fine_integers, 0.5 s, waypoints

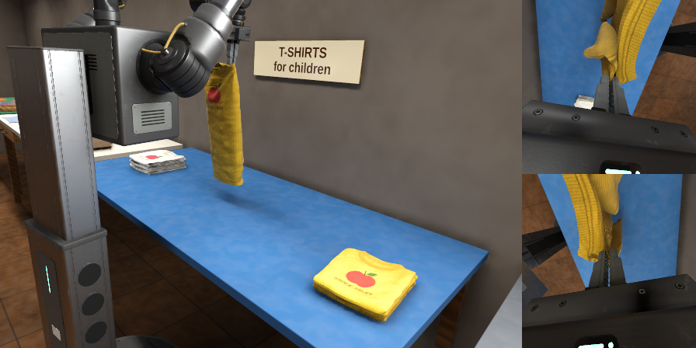R 478 -52 540, 2 12 -99, 99 -16 0, 5. L 503 95 539, -2 -12 -99, -99 16 0, 4. Base. Camera -512 -923 544, 77 56 -30, 60 -80 5
47827,-5205,53999,-23333,-19798,-1401,466,50310,9497,53893,19700,-23244,1208,370,0,0,0

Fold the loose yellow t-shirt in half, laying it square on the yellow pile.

49536,-5368,54280,-20729,-22386,-1311,667,48495,9500,54229,22362,-20756,1314,0,2,0,-3
